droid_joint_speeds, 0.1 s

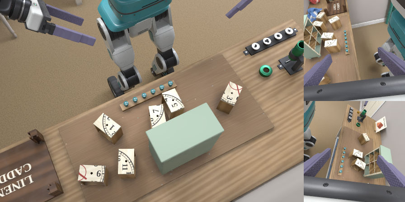R joints 53 99 -13 102 -33 92 -70, 333 -330 447, 29 72 -63, 92 -4 38, 128. L joints 65 59 -29 111 -55 91 -36, 372 156 352, -4 -76 -65, -100 8 -3, 128. Torso joints 355. Base. Camera 919 -417 1147, -37 20 -91, 49 87 -1

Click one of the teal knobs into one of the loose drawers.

[0.00, 0.00, 0.00, 0.00, 0.00, 0.00, 0.00, 0.00, 0.00, 0.00, 0.00, 0.00, 0.00, 0.00, 0.00, 0.00, 0.000, 0.000, 0.000, 0.00]
